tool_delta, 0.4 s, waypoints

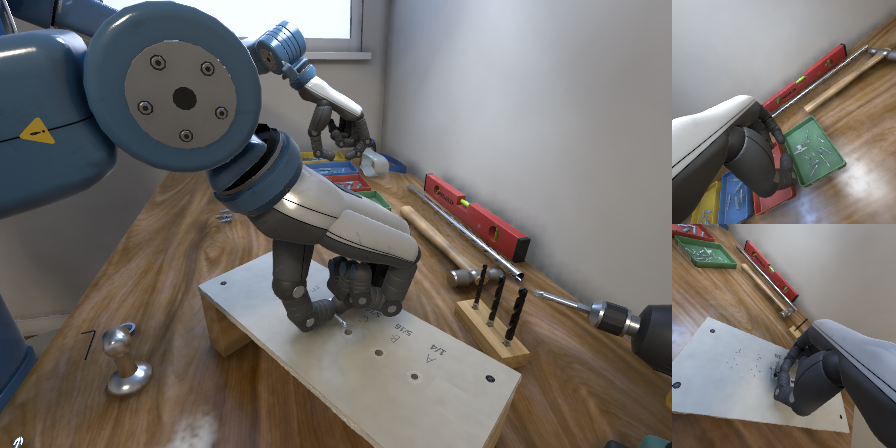R 1 262 291, -1 100 0, 84 1 54, 0, tips 25 57 154, 27 75 156, 9 63 92, -14 60 82, -31 59 74. L 10 236 818, 0 100 -1, -98 0 -21, 10, tips 25 -44 154, 25 -89 157, 9 -62 105, -14 -57 94, -30 -55 84. Camera 361, 0 45 89, 100 -1 0

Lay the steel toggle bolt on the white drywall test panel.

R501498479500500500503t500489500i499511500m500496506r500499505l500499503 L500500500500499499501i500500500m500500499r500500499l500499500
